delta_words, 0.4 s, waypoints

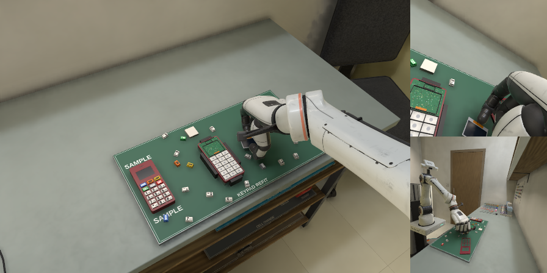R 152 670 534, -1 100 4, -22 -4 98, 14, tips 24 40 155, 25 89 157, 9 62 93, -14 58 83, -30 58 75. Base. Camera 688, 3 77 63, 100 -5 0

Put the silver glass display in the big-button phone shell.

R left 9 up 25 away 10 cw 11 close 14t500504498i501496498m500500499r499501499l500500499
